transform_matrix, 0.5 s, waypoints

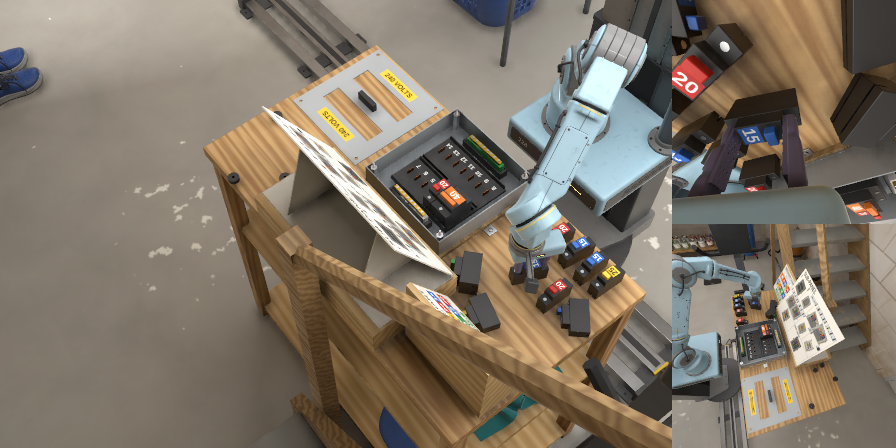R 518 276 69, 0 0 -100, 92 -40 0, 43. Base. Camera 1255 812 1613, -27 -47 -84, -81 59 -6
matrix: 0.402 0.916 0.005 0.518 0.916 -0.402 0.004 0.276 0.006 0.003 -1.000 0.069; gripper: 0.043
base: 0.000 0.000 0.000

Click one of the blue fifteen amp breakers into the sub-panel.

matrix: 0.172 0.985 0.008 0.532 0.985 -0.172 0.004 0.111 0.005 0.007 -1.000 0.147; gripper: 0.033
